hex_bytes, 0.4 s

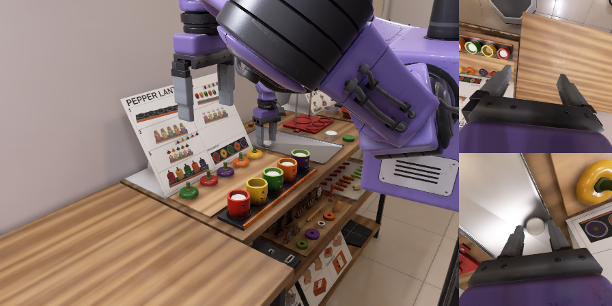R 125 515 1237, 0 100 0, -81 0 -59, 49. L -43 188 611, 0 100 0, -62 0 -78, 94. Base. Camera 1341, -1 42 91, 100 2 0

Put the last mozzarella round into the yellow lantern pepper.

80280080D80080080079D800800800800800800000800800800
